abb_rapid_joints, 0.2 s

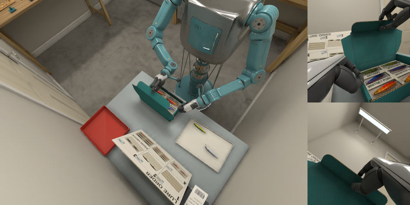R joints 44 17 -78 87 -69 -65 109, 577 -12 226, 93 14 -33, 34 0 94, 7, tips 15 32 124, 15 64 126, 7 44 68. L joints 12 26 -24 96 40 -32 26, 505 132 67, 20 -59 -78, -97 -1 -24, 0, tips 16 -42 119, 17 -50 123, 6 -45 64. Torso joints 406. Base. Camera 828 323 1005, -24 -34 -91, -66 74 -11
T_ROB_R: MoveAbsJ [44.2,16.8,-77.7,86.9,-69.3,-64.6,109.4], vmax, fine, tool0;
T_ROB_R: g_MoveTo 6.9;
T_ROB_R: Set_thumb [15.3,32.2,124.2];
T_ROB_R: Set_index [15.2,63.7,125.6];
T_ROB_R: Set_middle [6.7,44.5,68.1];
T_ROB_L: MoveAbsJ [11.8,26.1,-24.2,96.3,40.1,-32.4,26.5], vmax, fine, tool0;
T_ROB_L: g_MoveTo 0.0;
T_ROB_L: Set_thumb [16.0,-41.7,119.1];
T_ROB_L: Set_index [17.2,-49.9,123.4];
T_ROB_L: Set_middle [6.5,-44.6,64.3];
Set_torso [405.9];
Set_base [0.0,0.0,0.0];

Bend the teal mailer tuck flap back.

T_ROB_R: MoveAbsJ [44.6,17.8,-77.9,89.6,-66.1,-64.8,106.7], vmax, fine, tool0;
T_ROB_R: g_MoveTo 7.9;
T_ROB_R: Set_thumb [15.4,30.6,124.5];
T_ROB_R: Set_index [15.5,63.2,125.5];
T_ROB_R: Set_middle [5.7,45.5,71.1];
T_ROB_L: MoveAbsJ [11.7,26.0,-23.9,96.9,39.6,-33.1,26.9], vmax, fine, tool0;
T_ROB_L: Set_thumb [15.0,-32.7,122.1];
T_ROB_L: Set_index [18.2,-55.9,126.4];
T_ROB_L: Set_middle [6.5,-44.6,61.3];
